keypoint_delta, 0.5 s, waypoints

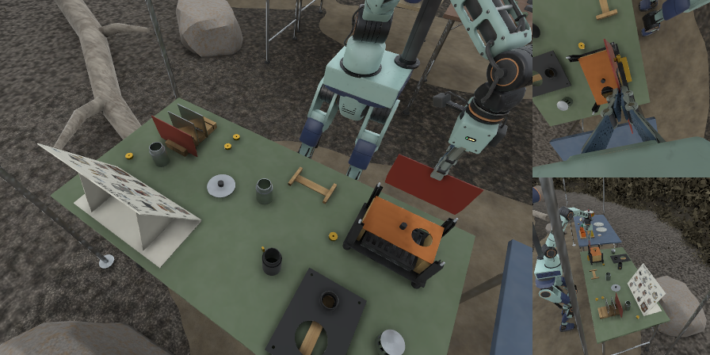R 422 559 441, 0 100 1, 55 -1 84, 2. Base. Camera 866, 0 80 60, 100 0 0

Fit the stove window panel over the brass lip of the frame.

R499592505505501502500501494 B500500500
